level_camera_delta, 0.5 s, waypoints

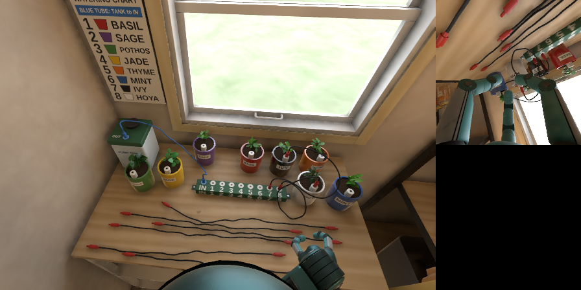R 284 679 206, 24 66 71, -32 -64 70, 28, tips 0 -22 152, 19 11 152, -19 11 152. Base. Head 6 48. Camera 818, 0 75 66, 100 0 0

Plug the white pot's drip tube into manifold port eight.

R551510501449471455501t500500500i500500500m500500500
